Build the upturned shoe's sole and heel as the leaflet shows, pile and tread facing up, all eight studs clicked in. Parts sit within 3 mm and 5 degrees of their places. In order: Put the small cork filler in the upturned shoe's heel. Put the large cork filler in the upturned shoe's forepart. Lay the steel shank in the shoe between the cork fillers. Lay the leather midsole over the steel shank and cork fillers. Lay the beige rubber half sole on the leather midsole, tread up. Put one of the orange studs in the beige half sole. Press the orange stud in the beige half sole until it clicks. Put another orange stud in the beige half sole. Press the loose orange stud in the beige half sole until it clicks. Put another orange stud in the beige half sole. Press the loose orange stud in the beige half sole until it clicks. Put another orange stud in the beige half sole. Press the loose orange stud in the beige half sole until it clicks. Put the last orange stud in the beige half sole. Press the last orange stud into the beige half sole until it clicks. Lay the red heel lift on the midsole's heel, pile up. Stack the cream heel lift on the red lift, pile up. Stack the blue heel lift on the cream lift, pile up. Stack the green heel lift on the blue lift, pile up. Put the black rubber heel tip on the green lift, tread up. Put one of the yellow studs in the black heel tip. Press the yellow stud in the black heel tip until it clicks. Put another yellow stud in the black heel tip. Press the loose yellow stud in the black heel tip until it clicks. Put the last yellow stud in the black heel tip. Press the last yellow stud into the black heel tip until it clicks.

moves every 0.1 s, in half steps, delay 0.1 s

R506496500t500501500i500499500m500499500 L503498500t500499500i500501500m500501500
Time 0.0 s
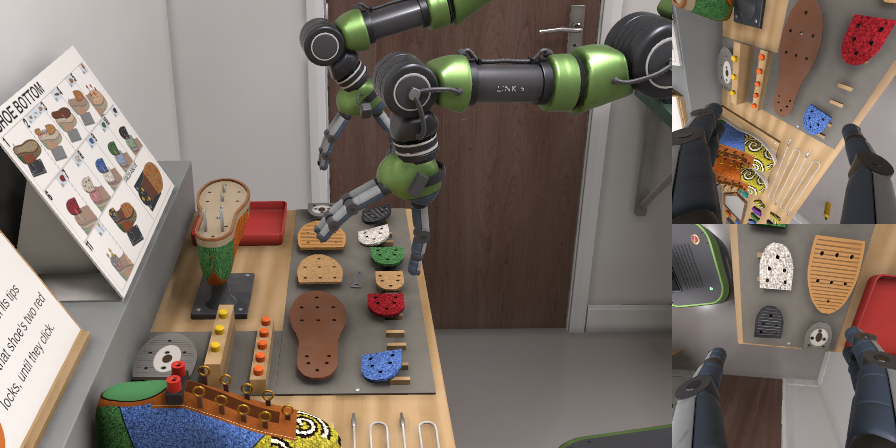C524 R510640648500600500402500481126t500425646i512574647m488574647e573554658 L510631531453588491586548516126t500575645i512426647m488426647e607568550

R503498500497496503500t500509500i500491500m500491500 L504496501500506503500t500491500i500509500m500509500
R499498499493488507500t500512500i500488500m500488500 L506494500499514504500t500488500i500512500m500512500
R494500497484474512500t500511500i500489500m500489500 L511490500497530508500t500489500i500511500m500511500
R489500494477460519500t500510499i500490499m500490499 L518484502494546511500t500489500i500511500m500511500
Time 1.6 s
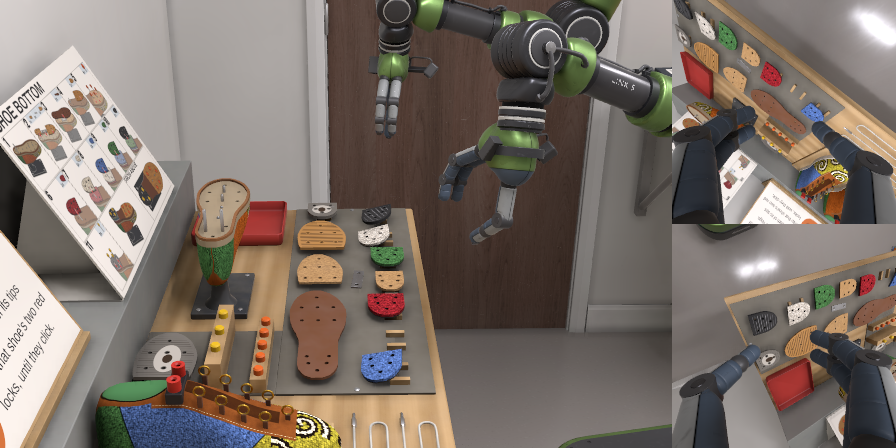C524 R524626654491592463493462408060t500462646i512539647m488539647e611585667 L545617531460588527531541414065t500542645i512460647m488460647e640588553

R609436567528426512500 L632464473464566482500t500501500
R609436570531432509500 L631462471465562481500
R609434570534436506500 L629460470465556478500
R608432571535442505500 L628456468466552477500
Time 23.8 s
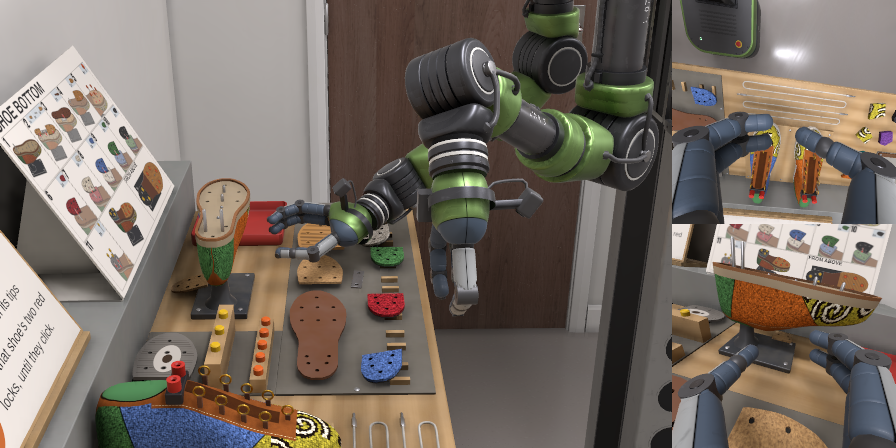C524 R474654588402516485481476595056t500463645i512536646m488536647e593593639 L530613458500600500504500400022t500520630i512481631m488481631e587593527

hold
R500502503497502497500
R501498501
hold
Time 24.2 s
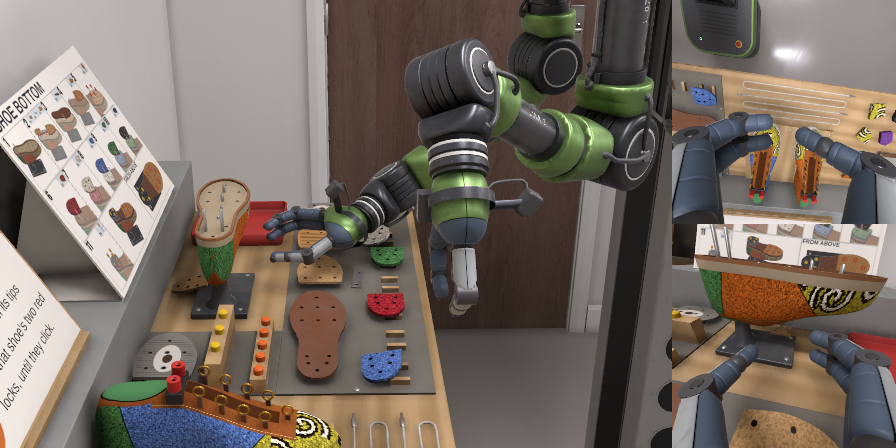C524 R473656588403519487483481597056t500463645i512536646m488536647e591593638 L530613458500600500504500400022t500520630i512481631m488481631e587593527

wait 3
R503500500
R503508500e500510500 L501508501e500510500
R503524500e500526500 L501524501e500526500
R501538501e500542500 L501540501e500542500
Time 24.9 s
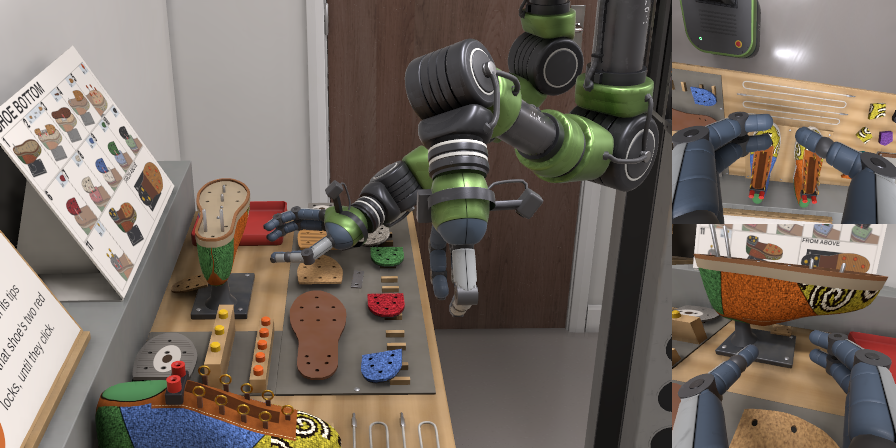C524 R473656588403520487483481597056t500463645i512536646m488536647e591593638 L529613458500600500504500400022t500520630i512481631m488481631e587593527

R501542501e500546500 L503544500e500546500
R501534501e500536500 L503534500e500536500
hold
hold
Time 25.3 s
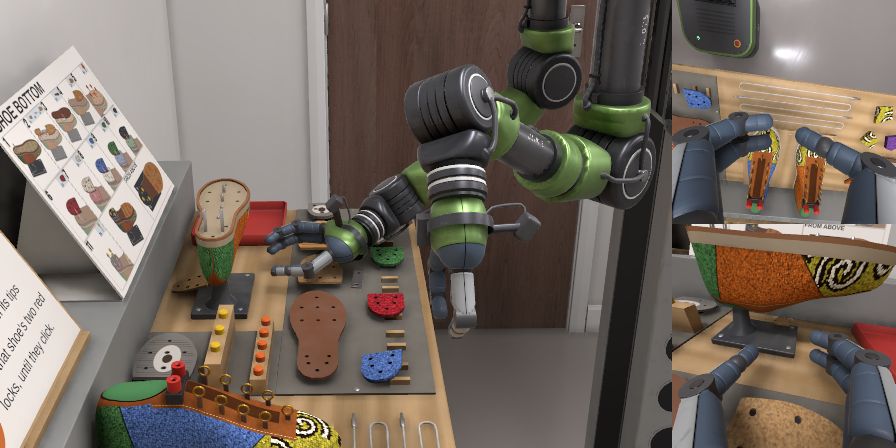C524 R473662588403520487483481597056t500463645i512536646m488536647e591599638 L529620458500600500504500400022t500520630i512481631m488481631e587599527

hold
hold
R483506497
R466512494500498500500
R449514491
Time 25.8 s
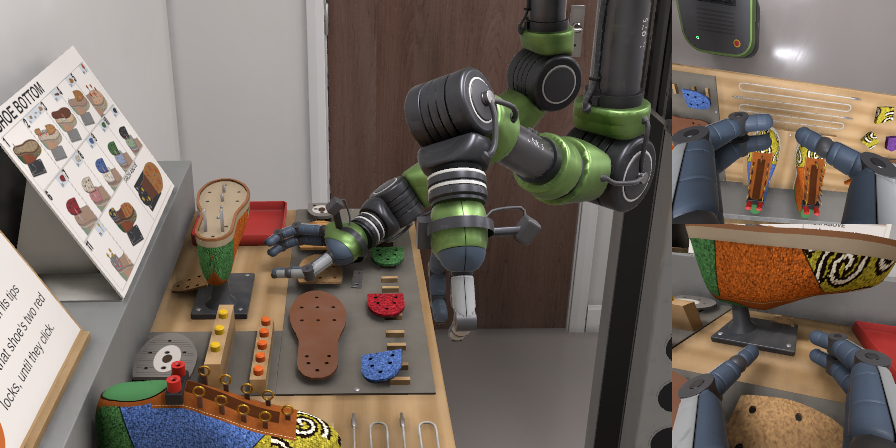C524 R473663588403520487483481597056t500463645i512536646m488536647e590600638 L530620458500600500504500400022t500520630i512481631m488481631e587600527

R446516491 L501498501
R446512491
R448508492
R449502493
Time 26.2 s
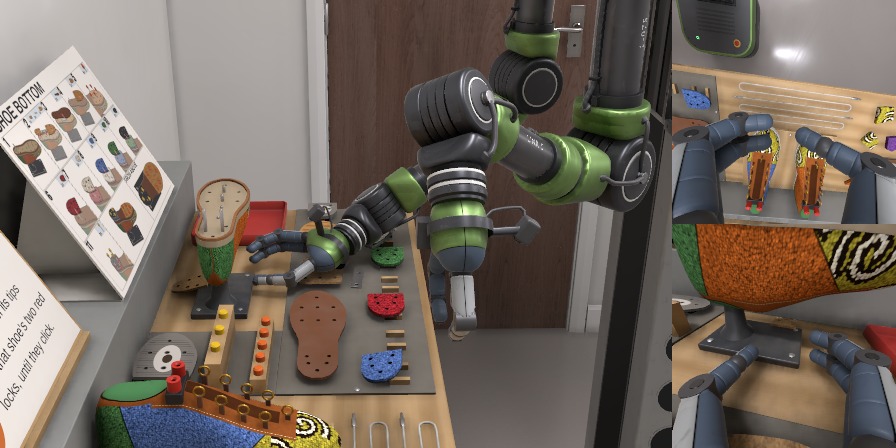C524 R464666586403519486483481597056t500463645i512536646m488536647e581600634 L529620458500600500504500400022t500520630i512481631m488481631e587600527

R451500495
R453500495
R458502494
R470500495
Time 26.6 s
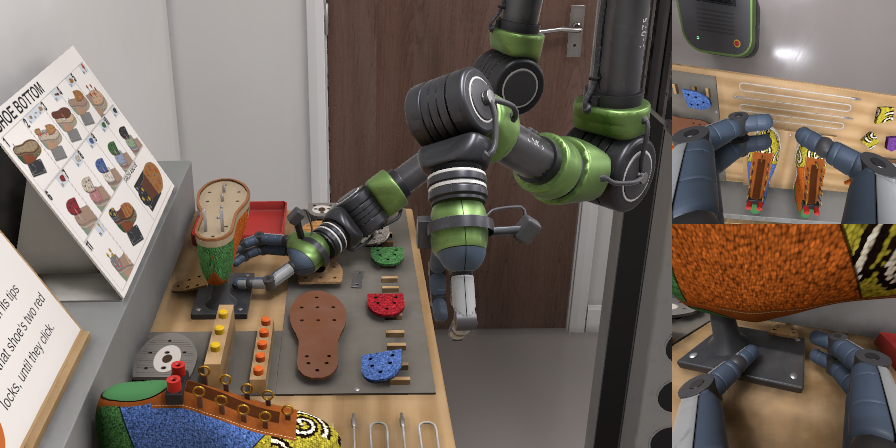C524 R456666585403519486483481597056t500463645i512536646m488536647e572600631 L530620458500600500504500400022t500520630i512481631m488481631e587600527

hold
hold
hold
hold
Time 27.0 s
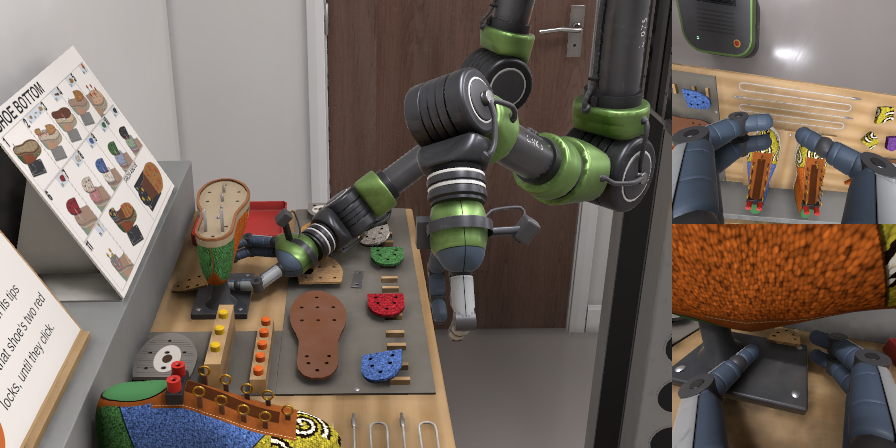C524 R452667584403520486483481597056t500463645i512536646m488536647e568599630 L529620458500600500504500400022t500520630i512481631m488481631e587600527

hold
R489500500
R475502500
R465502498
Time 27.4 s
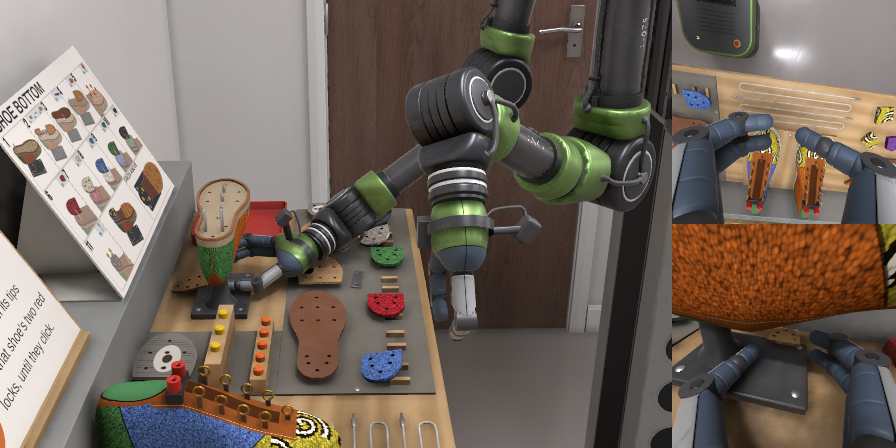C524 R452667584403520486483481597056t500463645i512536646m488536647e568599630 L530620458500600500504500400022t500520630i512481631m488481631e587600527

R462502498501500499500
R465502498
R470504498
hold
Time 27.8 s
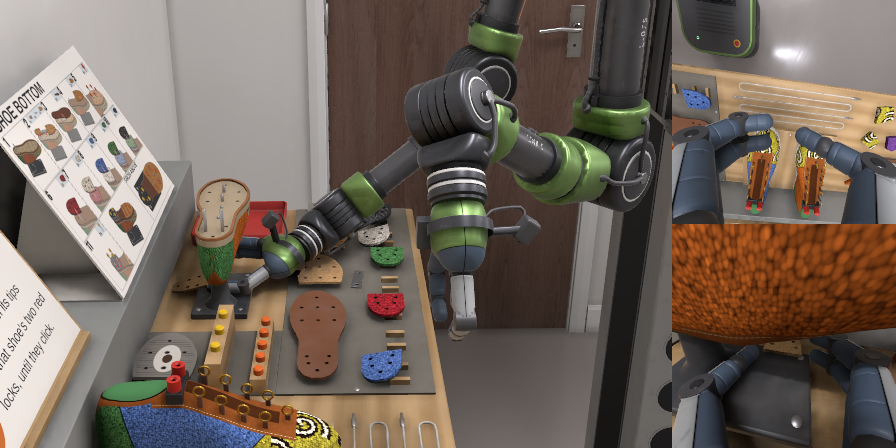C524 R446667584403520486482481597056t500463645i512536646m488536647e560597628 L529620458500600500504500400022t500520630i512481631m488481631e587600527

hold
hold
hold
hold
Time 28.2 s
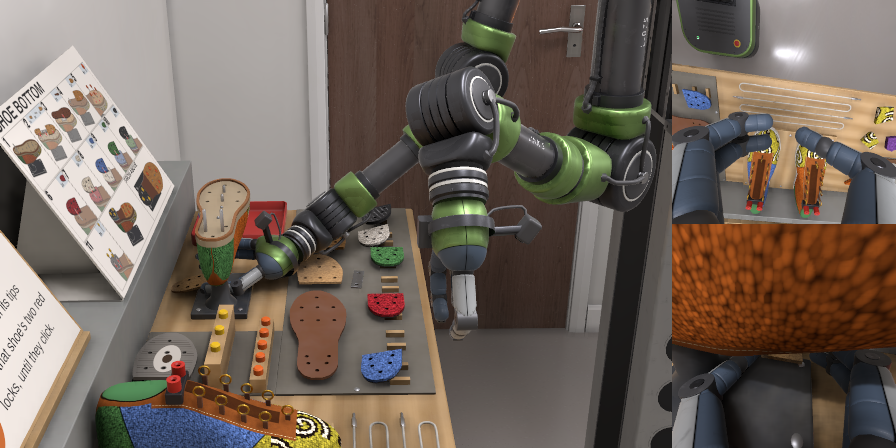C524 R444667584403520486482481597055t500464645i512536646m488536647e557596627 L530620458500600500504500400022t500520630i512481631m488481631e587600527

R499500501500502500500
R497498503497504500500
Rt500498500
R496498501
hold
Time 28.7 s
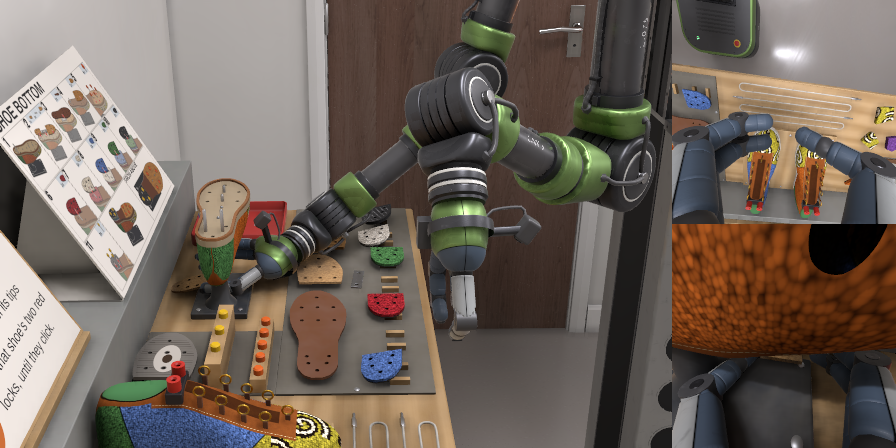C524 R443667584403520486483483597056t500463645i512536646m488536647e557596627 L530620458500600500504500400022t500520630i512481631m488481631e587600527

R500500500t500499501
hold
hold
hold
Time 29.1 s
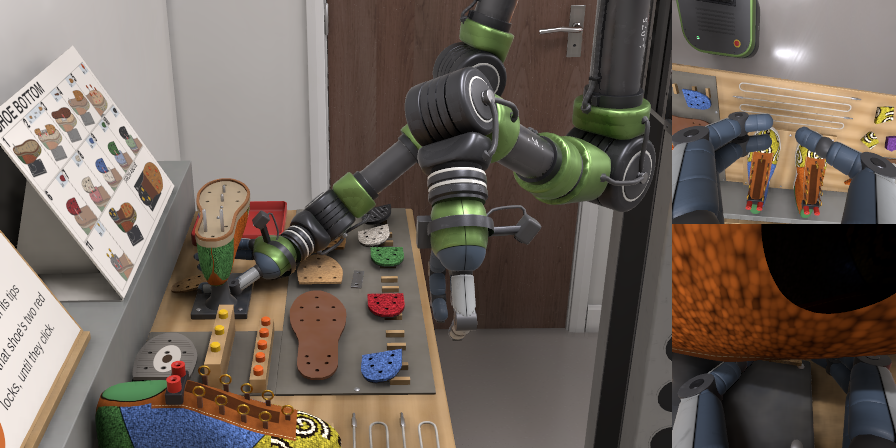C524 R443667584403520487483483597056t500463646i512536646m488536647e556596627 L530620458500600500504500400022t500520630i512481631m488481631e587600527

Rt500504500i500496500m500496500
Rt500505500i500495500m500495500
Rt500505500m500495500
Rt500506499i500495500m500495500
Rt500506499i500495500m500495500
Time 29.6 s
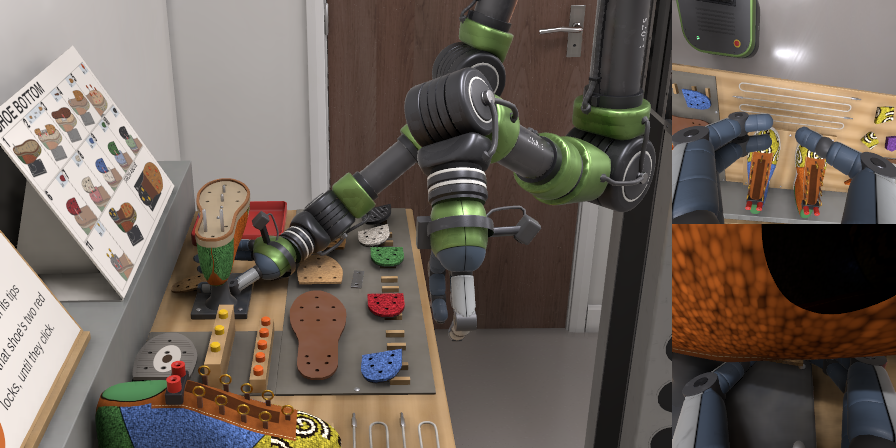C524 R443668583403520487483483597048t500467646i512532647m488532647e556596627 L530620458500600501504501400022t500520630i512481631m488481631e587600527

Rt500506500i500495500m500495500
Rt500505500i500495500m500495500
Rt500499500i500495500m500499500
Ri500495500
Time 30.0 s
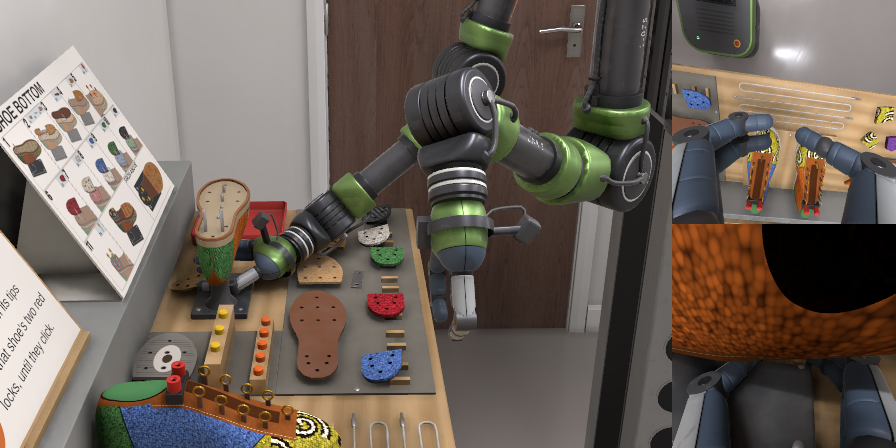C524 R443668584403520487483483597040t500471646i512526647m488529647e556596627 L530620458500600500504500400022t500520630i512481631m488481631e587600527

Ri500495500
Ri500495500
Ri500495500
Ri500495500
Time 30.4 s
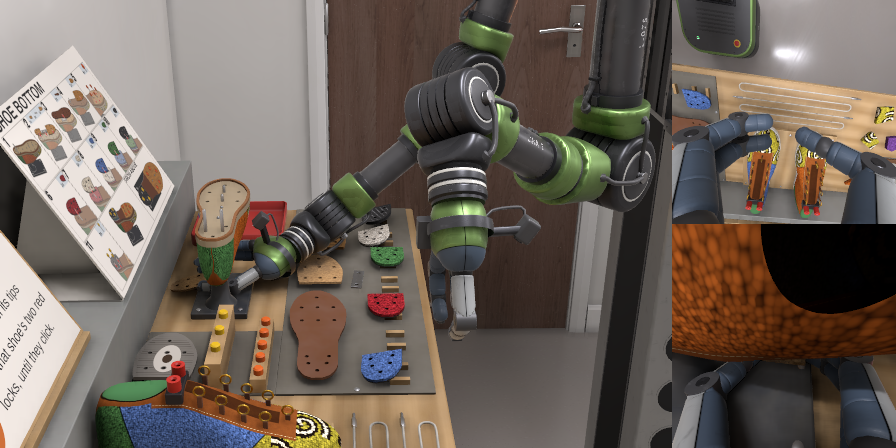C524 R443668584403520487484483597039t500469646i512520647m488529647e556596627 L530620458500600500504500400022t500520630i512481631m488481631e587600527

Ri500495500
Ri500495500
Ri500495500
Ri500495500
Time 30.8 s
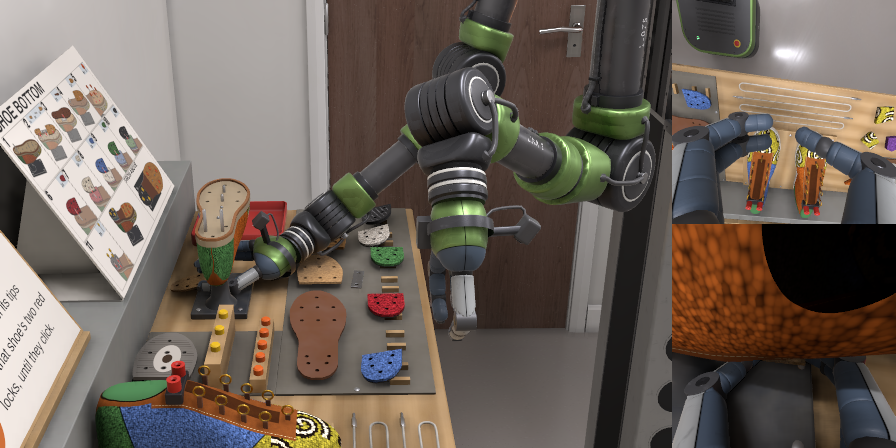C524 R443668584403520487484483597036t500469646i512515647m488529647e556596627 L530620458500600500504500400022t500520630i512481631m488481631e587600527

Ri500495500
Ri500495500
Ri500495500
Ri500495500
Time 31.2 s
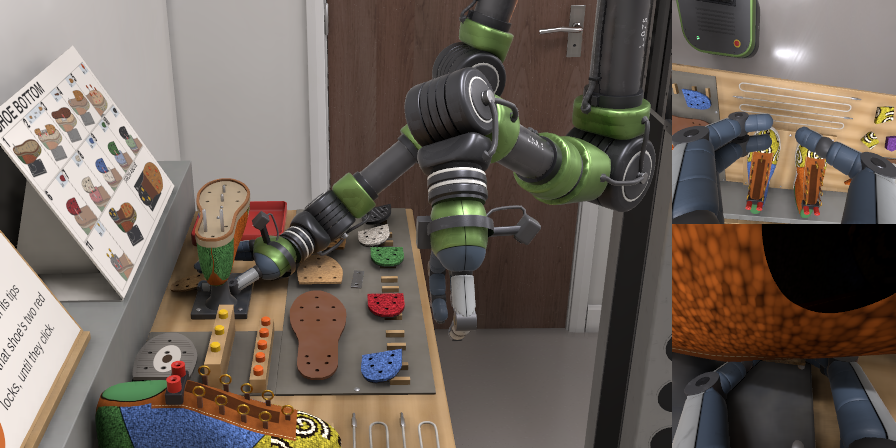C524 R443668584403520487484483597033t500469646i512509647m488529647e556596627 L530620458500600500504500400022t500520630i512481631m488481631e587600527

Rt500502499i500499499m500498499
Rt500505499i500498499m500495499
Rt500505499
Ri500499499m500495499
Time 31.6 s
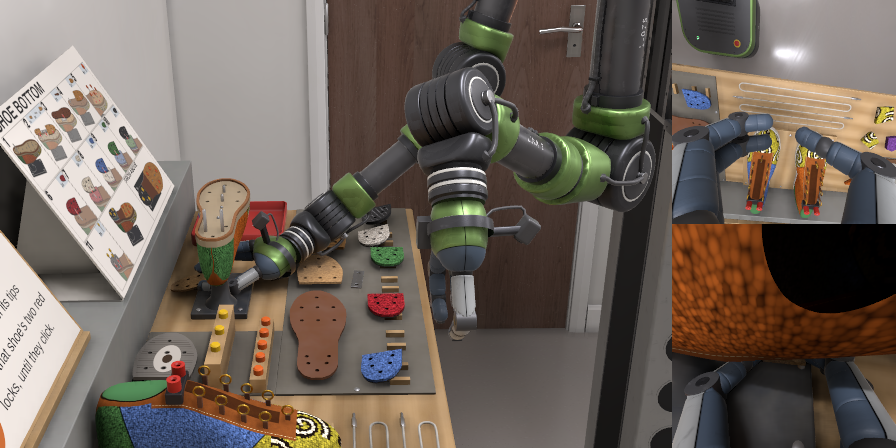C524 R443668584403520487483483597030t500471645i512506646m488529647e556596627 L530620458500600500504500400022t500520630i512481631m488481631e587600527

Ri500499499m500494499
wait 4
R503498503
hold
hold
hold
R511496503
R520494503
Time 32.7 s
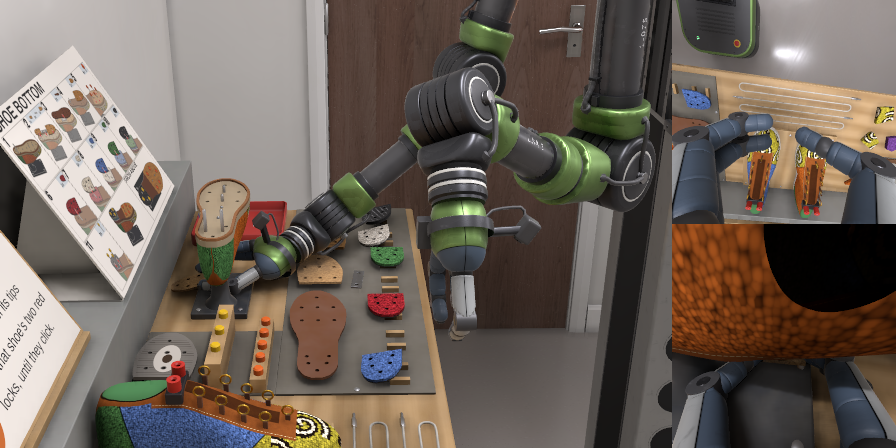C524 R443667584403520487483483597029t500471645i512505645m488529647e556596627 L530620458500600501504500400022t500520630i512481631m488481631e587600527

R530492505
R534490503t500504499i500499500
R537490506
R538488505t500503499
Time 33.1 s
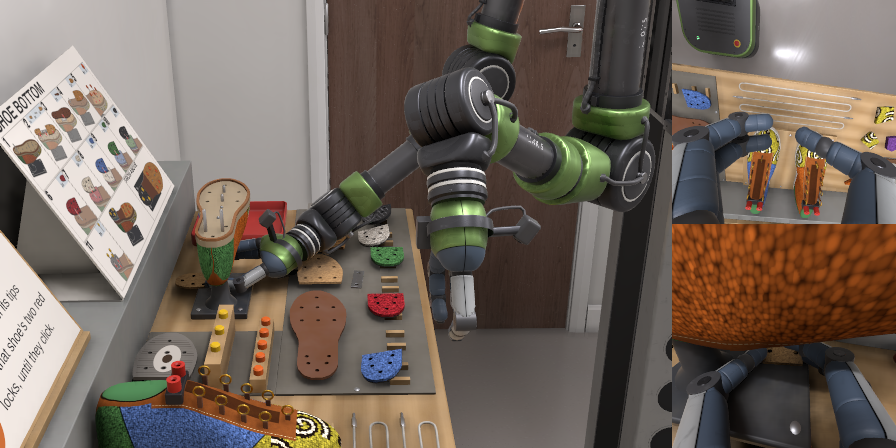C524 R446667584403521487484483597025t500474645i512505645m488526646e561597628 L530620458500600500504500400022t500520630i512481631m488481631e587600527

R537488506t500502500i500499500m500498500
R539490506t500500502i500500502m500498501
R545492506t500502502m500496501
R548494506m500496500
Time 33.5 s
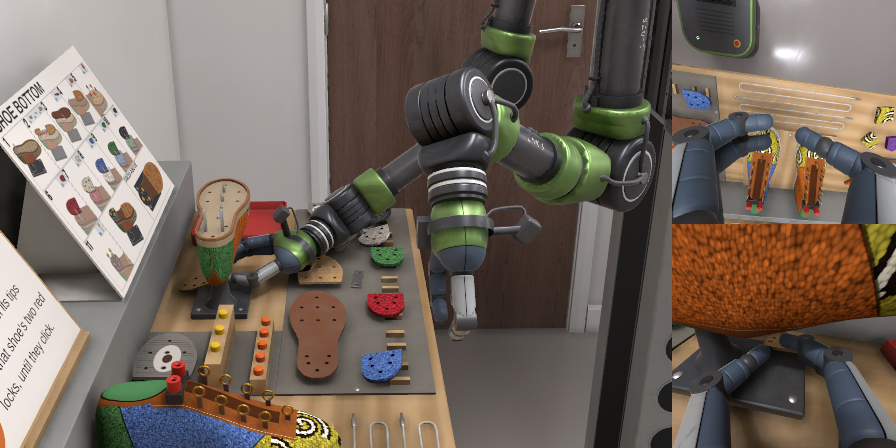C524 R452665585403521487484483597021t500476644i512504645m488523646e569599631 L530620458500600500504500400022t500520630i512481631m488481631e587600527

R551494507t500505500m500495500
R545494506t500506500m500495500
Rt500506500m500495500
Rt500505500m500495500
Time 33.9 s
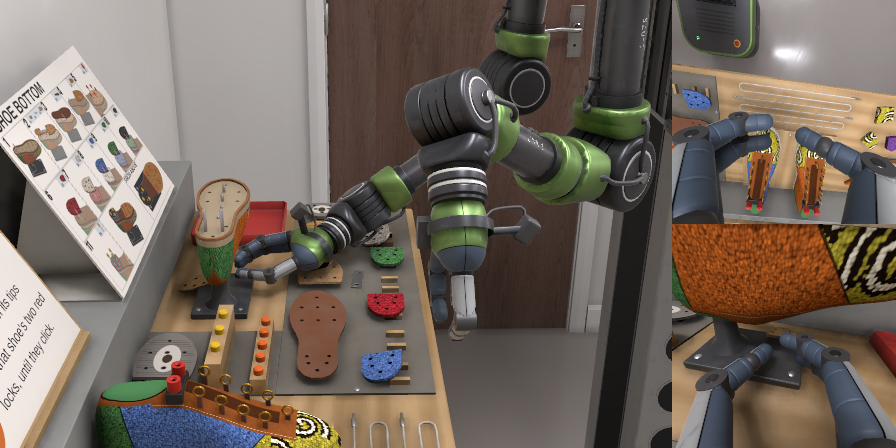C524 R459664586403521487483483597014t500480646i512504647m488518647e578600633 L530620458500600500504500400022t500520630i512481631m488481631e587600527

Rt500506500m500495500
Rt500506500m500495500
Rt500506500m500495500
R499500499t500494500i500514500m500506500
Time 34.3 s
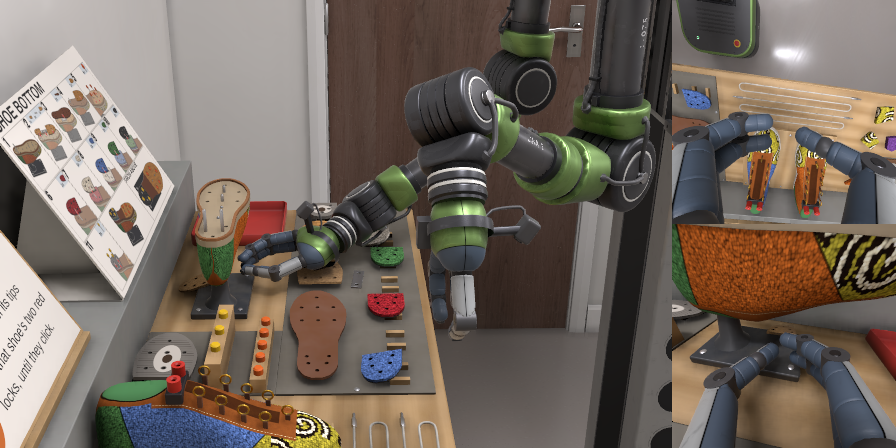C524 R461664586403520487483483597005t500487646i512504647m488512647e579600634 L529620458500600500504500400022t500520630i512481631m488481631e587600527

R490502496501504499500t500484500i500523500m500516500
R480504491503506497500t500476500i500524500m500524500
R476506490504506499500i500521500
R476506490
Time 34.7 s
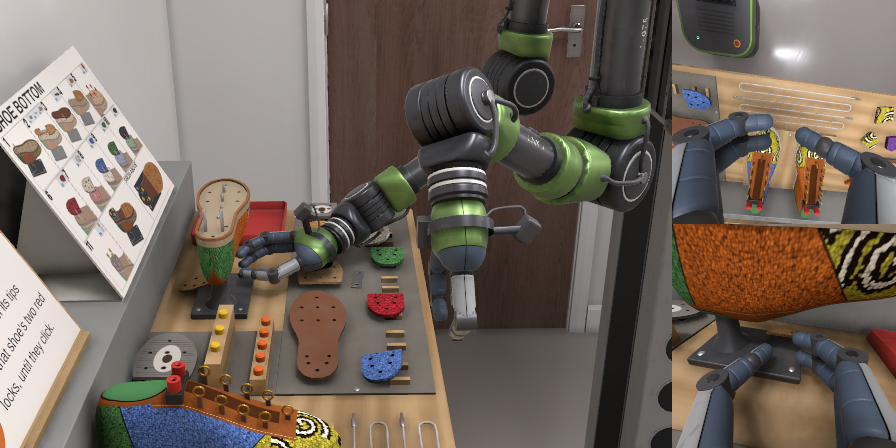C524 R460665586403521489485482597031t500475646i512522647m488523647e578600633 L530620458500600500504500400022t500520630i512481631m488481631e587600527

R476506493503504500500
R479504495
R480504497
R482502498
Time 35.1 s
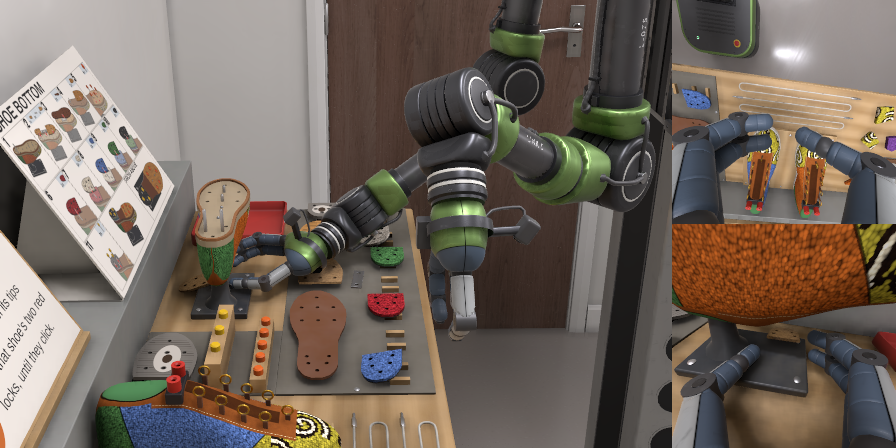C524 R455666584403521491487480597053t500465646i512534647m488535647e573600631 L529620458500600500504500400022t500520630i512481631m488481631e587600527

R483502500
R484502501
hold
R496500501
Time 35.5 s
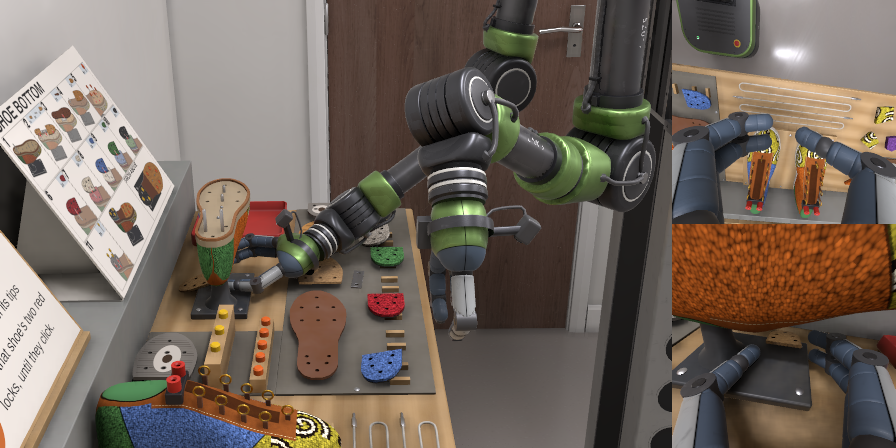C524 R452666584403521492487480597053t500464646i512534647m488535647e569599630 L530620458500600500504500400022t500520630i512481631m488481631e587600527

hold
hold
hold
R492500500
R482500498
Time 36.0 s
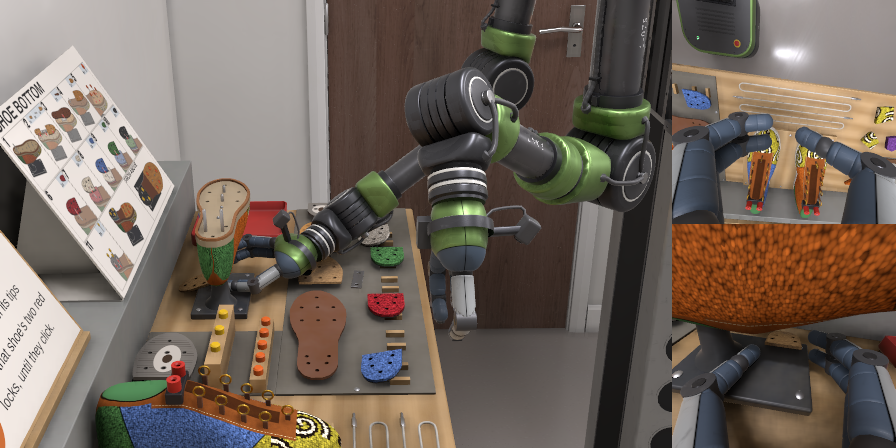C524 R452667584403521492487480597053t500464646i512534647m488535647e568599630 L530620458500600500504500400022t500520630i512481631m488481631e587600527

R473500498499500499500
R473502498
R476502498
R482502498
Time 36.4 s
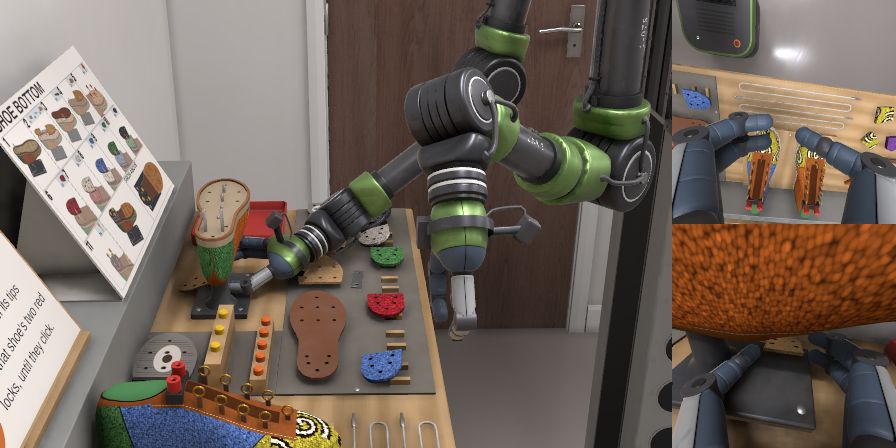C524 R448667583403522492487481597053t500464646i512534647m488535647e564598628 L530620458500600500504500400022t500520630i512481631m488481631e587600527

R489502500
hold
hold
Rt500498500
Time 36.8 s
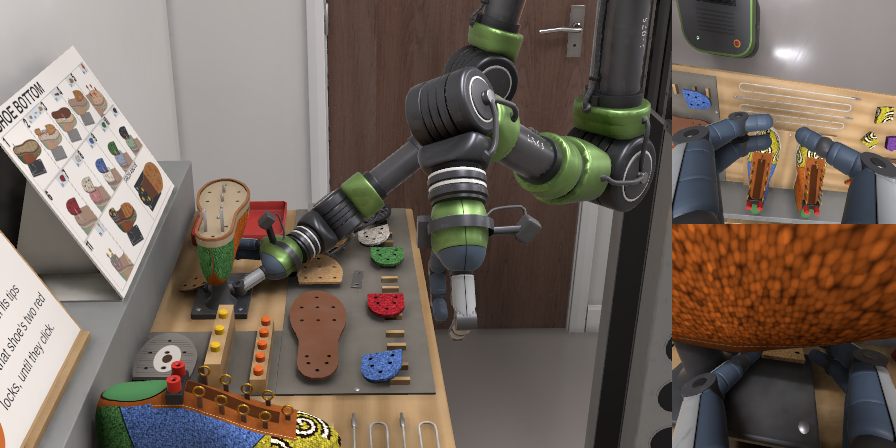C524 R446667583403522491487481597052t500466646i512534647m488535647e561597627 L530620458500600500504500400022t500520630i512481631m488481631e587600527

hold
hold
R501500501500502500500t500505500i500494500m500495500
R504500501497502500500
Rt500505500m500495500
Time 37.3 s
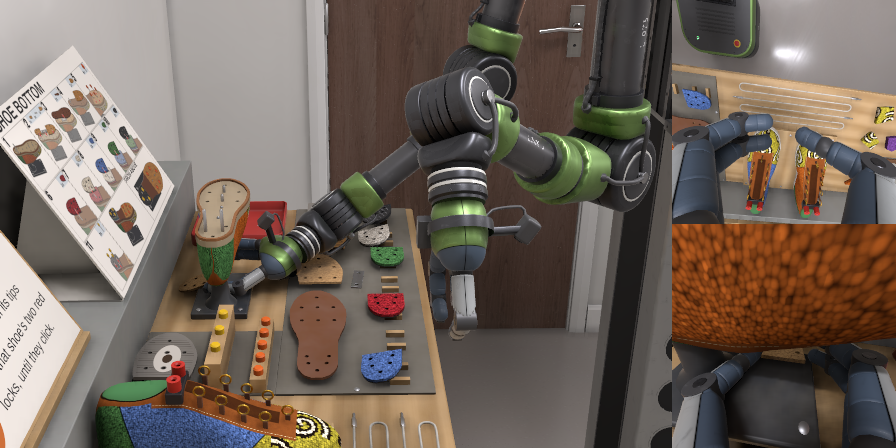C524 R445667583403522491487482597049t500467646i512532647m488533647e561597627 L530620458500600500504500400022t500520630i512481631m488481631e587600527

R506500503497500500500t500505500i500494500m500494500
Rt500505500i500494500m500494500
Rt500500499i500494500m500499500
Ri500494499
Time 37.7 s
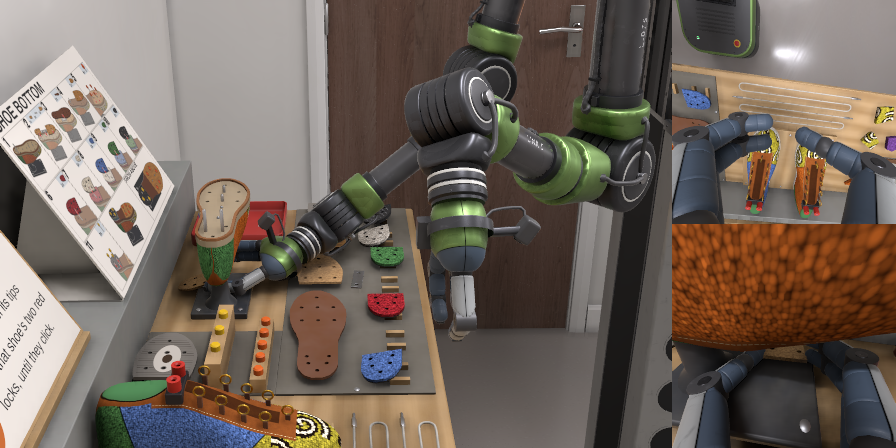C524 R446668583403522491487483598040t500471646i512525647m488530648e561597627 L530620458500600501504501400022t500520630i512481631m488481631e587600527

Rt500499500i500494500
Ri500494500
Rt500499500i500495500
Ri500494500
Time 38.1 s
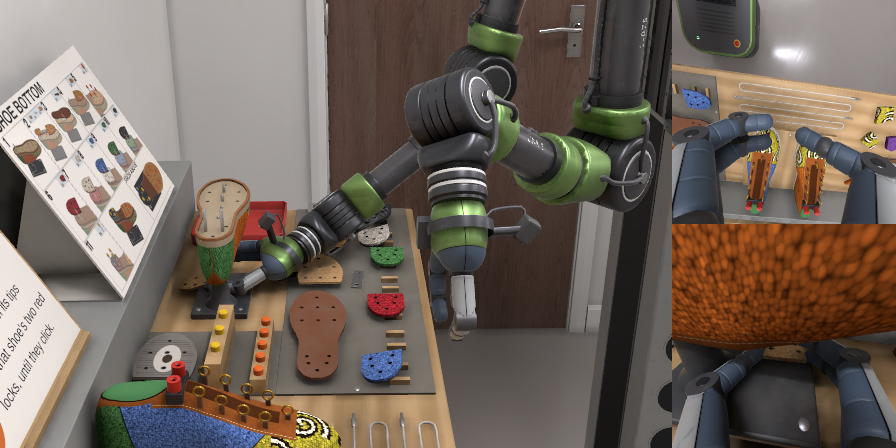C524 R446668583403522491487483598038t500470646i512519647m488531647e561597627 L530620458500600500504500400022t500520630i512481631m488481631e587600527

Ri500494500
R506496500i500495500
R513494502i500494499
R521490502i500494499
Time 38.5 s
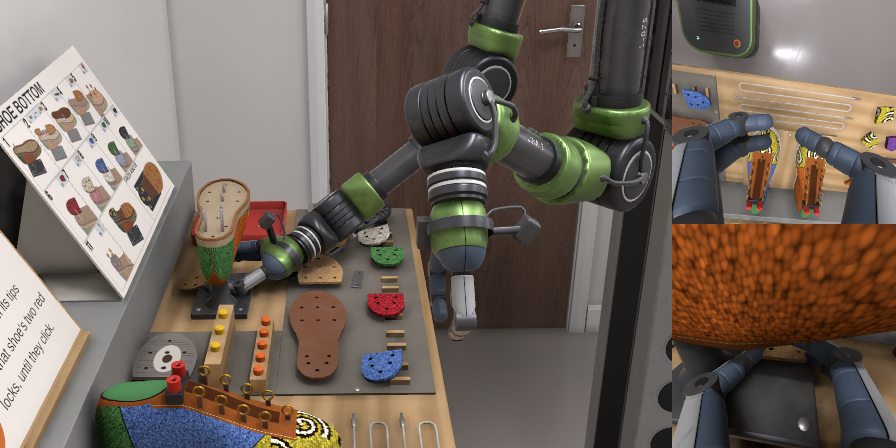C524 R446667583403523491487483598036t500469645i512513647m488530647e561597627 L530620458500600500504500400022t500520630i512481631m488481631e587600527

R528488503i500495500
R531484503i500496500
R535486505i500496500
R537484503t500503500i500499499m500496499
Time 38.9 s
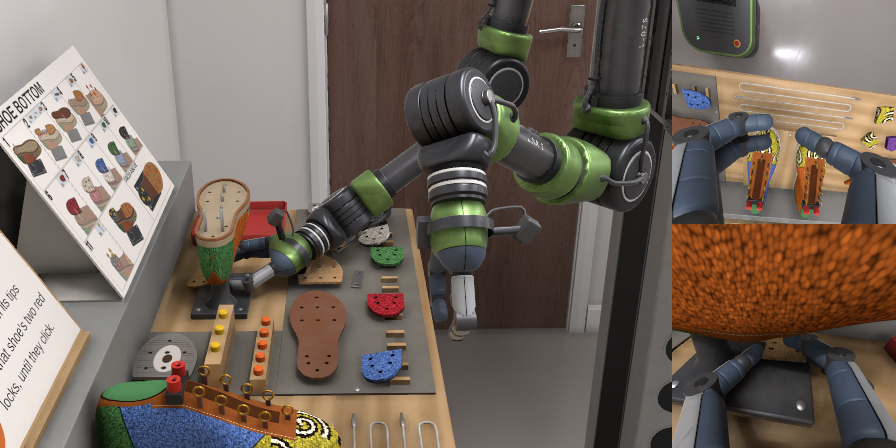C524 R450666584403523491487483598033t500469645i512507646m488530647e566599629 L530620458500600500504500400022t500520630i512481631m488481631e587600527

R540486504t500509498i500495497m500491498
R542488504t500515496i500491495m500486496
R547488505t500516496i500491496m500486497
R551490507i500493497m500484496
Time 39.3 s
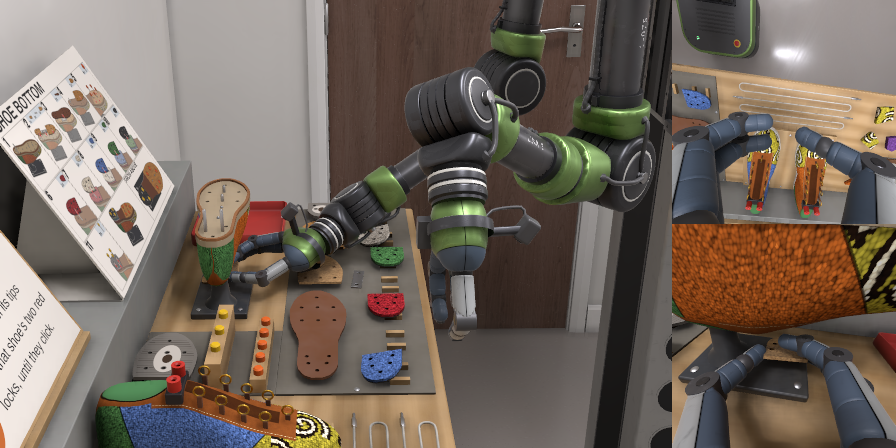C524 R456664584403523491487483598026t500473644i512501643m488530647e574600632 L530620458500600500504500400022t500520630i512481631m488481631e587600527

R554490507i500496499m500482496
R556490507m500480495
R556488507
R555484505
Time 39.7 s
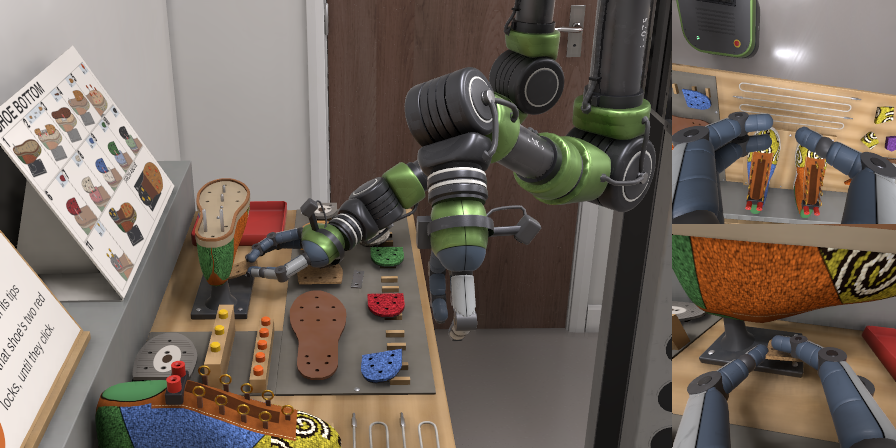C524 R464663585403523491487483598022t500474644i512496641m488531647e582600635 L530620458500600500504500400022t500520630i512481631m488481631e587600527

R555482505
R552482505
R551482507
R541484505
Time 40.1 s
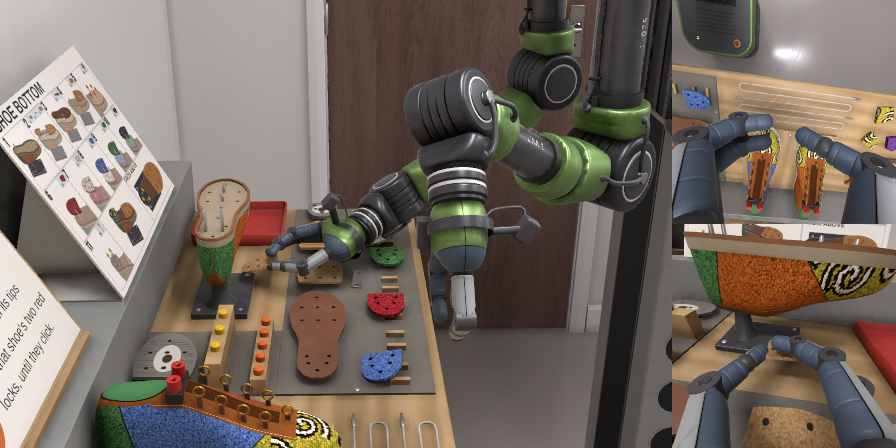C524 R473660586403523491487483598022t500474644i512496641m488531647e591600638 L530620458500600500504500400022t500520630i512481631m488481631e587600527

hold
hold
hold
hold
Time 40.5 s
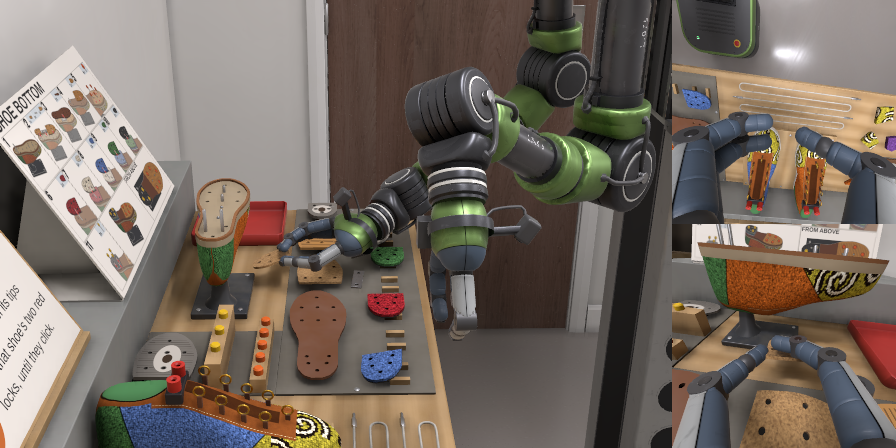C524 R477659586403523491487483598022t500474644i512495641m488531647e596600641 L530620458500600500504500400022t500520630i512481631m488481631e587600527

hold
hold
R522492509500496500500
R541486516500490500500
R553484518501480501500
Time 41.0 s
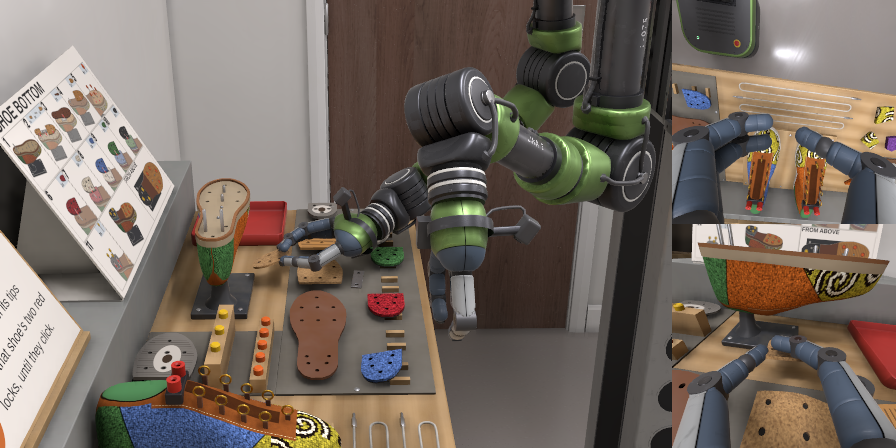C524 R477658586403523490486483598022t500474644i512495641m488531647e596599641 L530620458500600500504500400022t500520630i512481631m488481631e587600527

R554488512501472501500
R551494507501466501500
R547500502503464500500
R544500502503464500500
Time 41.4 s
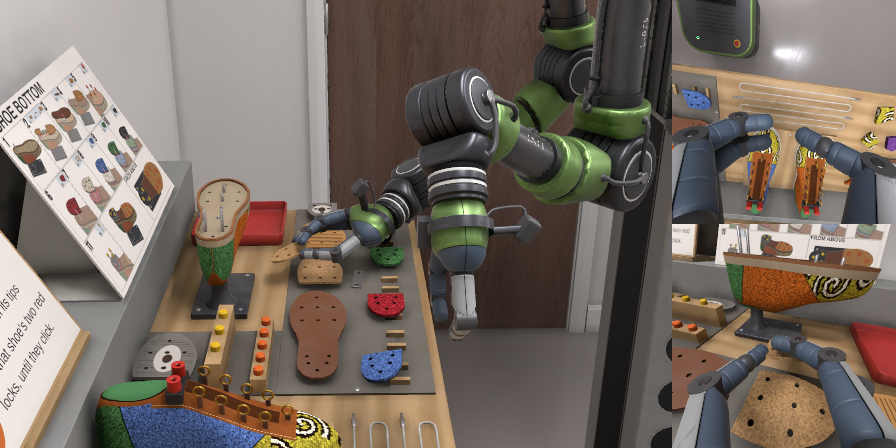C524 R485657588405522478474483595022t500474644i512495641m488531647e604598643 L530620458500600500504500400022t500520630i512481631m488481631e587600527

R544500502503464500500
R545500504503464500500
R545500504503462500500
R545500504501462499500
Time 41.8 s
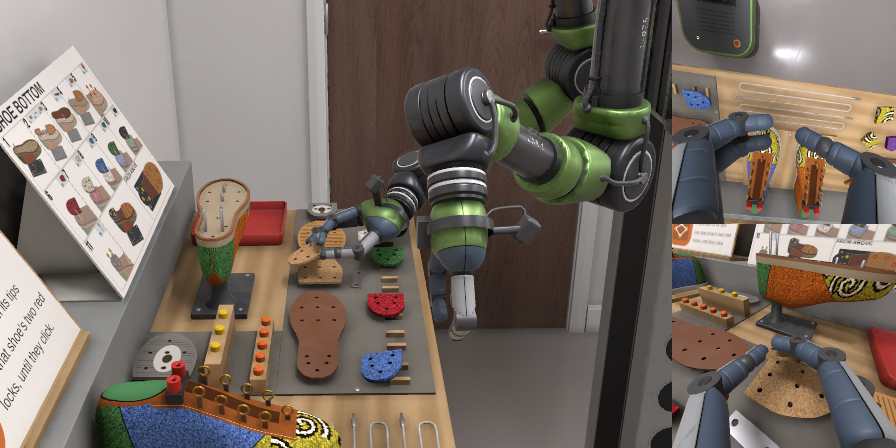C524 R492657588411523460456481588022t500474644i512495641m488531647e608597640 L530620458500600500504500400022t500520630i512481631m488481631e587600527

R545500504501462499500
R544500502501464499500
R544498502503464500500
R544498502503464500500
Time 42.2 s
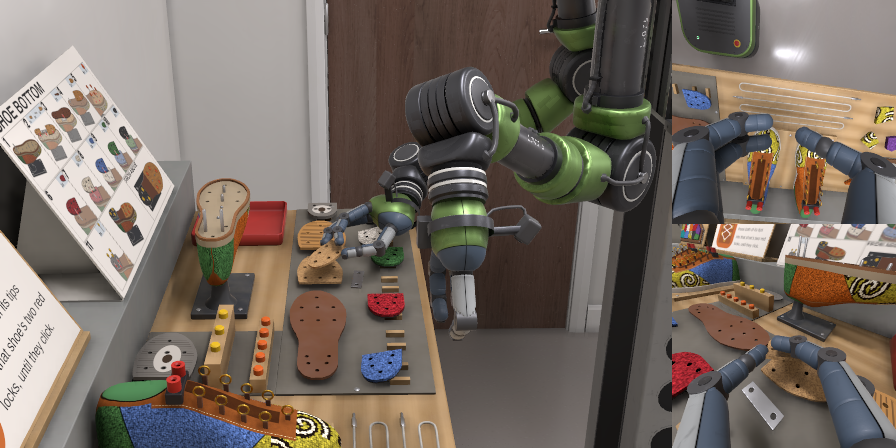C524 R500657588422524443438481576022t500474644i512495641m488531647e608597636 L530620458500600500504500400022t500520630i512481631m488481631e587600527

R542498504503464500500
R542500504501464499500
R542500501501462499500
R542500501501462499500
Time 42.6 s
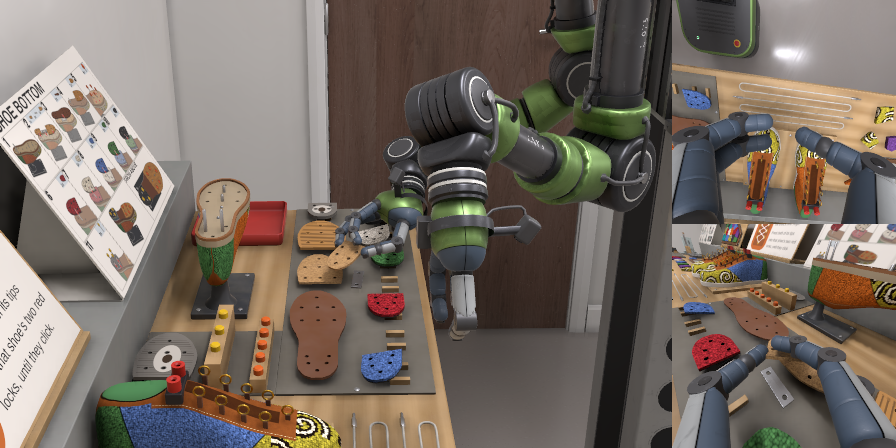C524 R507657588434525429425480562022t500474644i512495641m488531647e606598634 L530620458500600500504500400022t500520630i512481631m488481631e587600527

R542500501503462500500
R544502502503464500500
R542504501501464501500
R541514499500470500500t500511497
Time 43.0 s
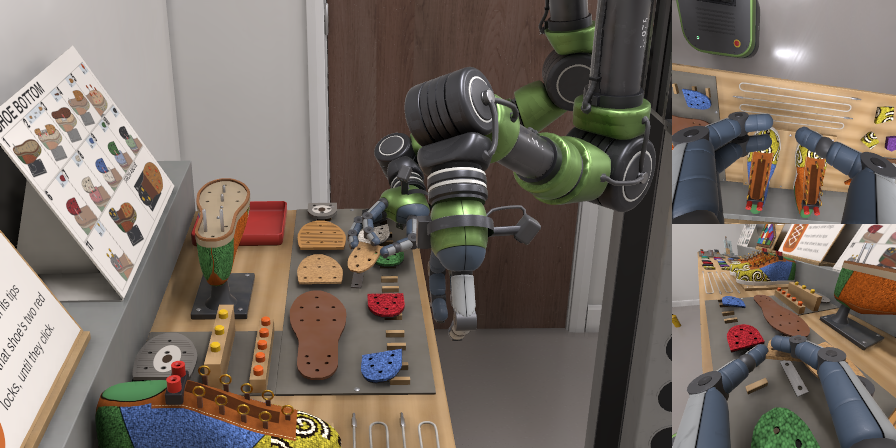C524 R514657588450526417413479545022t500474644i512495641m488531647e602599633 L530620458500600500504500400022t500520630i512481631m488481631e587600527

R538526496500474500500
R534532495501482499500
R528532495503486500500
R518522496
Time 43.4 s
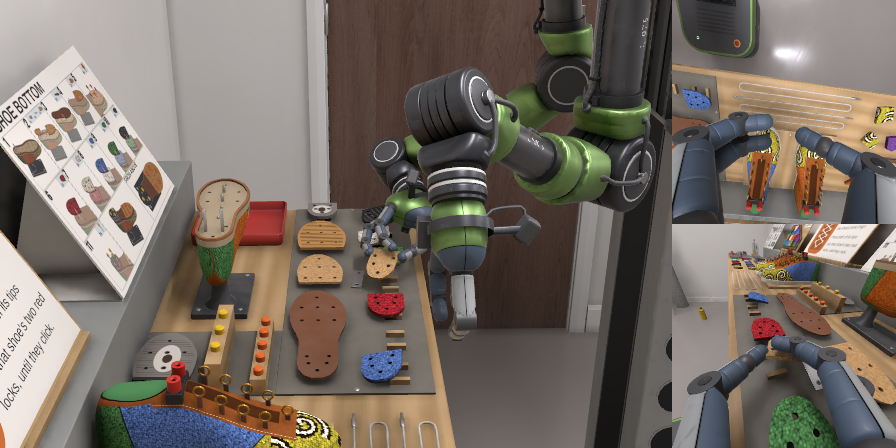C524 R520660587463526411408479532022t500474644i512495641m488531647e599599633 L530620458500600500504500400022t500520630i512481631m488481631e587600527

hold
hold
hold
R501500501
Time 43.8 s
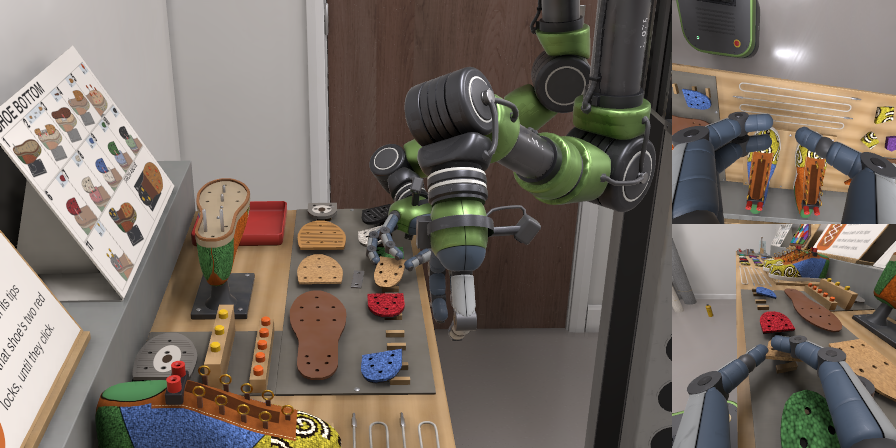C524 R522663587466527410407479528022t500474644i512495641m488531647e598599634 L530620458500600500504500400022t500520630i512481631m488481631e587600527

hold
R501504501t500508499i500502501m500484496
R501508501t500506499i500503501m500485496
R501512501t500504500i500504502m500486497
R503516500m500488497
R503516500t500504499i500503501
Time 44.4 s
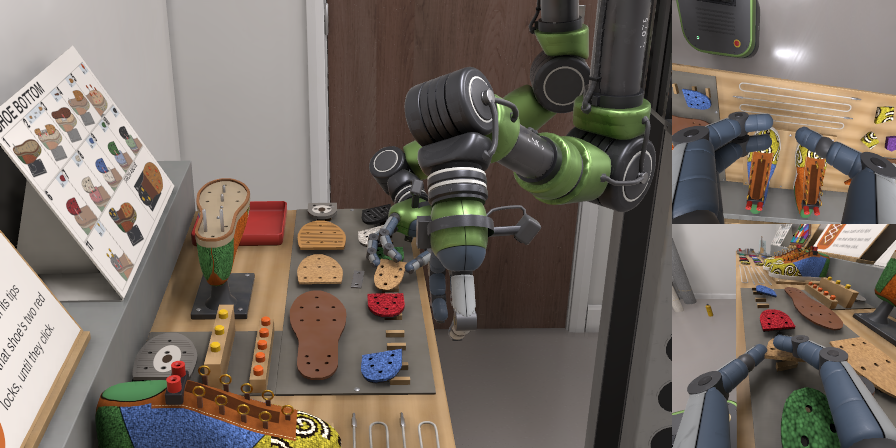C524 R522664587466527410407479528025t500473645i512498643m488530647e597599634 L530620458500600500504500400022t500520630i512481631m488481631e587600527

R501518501i500502501
R501516501i500502501m500490498
R500516500m500490498
R503514500t500505499
